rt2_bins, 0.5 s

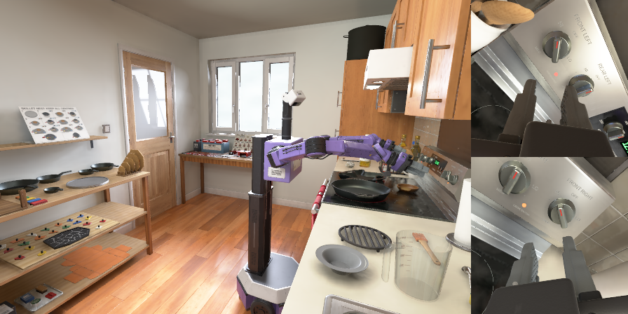R 762 -196 288, 93 -3 -36, 25 -67 70, 30. L 748 420 285, 93 -3 -36, 25 -67 70, 30. Base. Camera 490 -1620 574, -44 88 -19, 89 45 0

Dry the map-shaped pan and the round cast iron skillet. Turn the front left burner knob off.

0 177 123 119 122 117 136 174 176 134 120 122 118 135 174 128 128 128
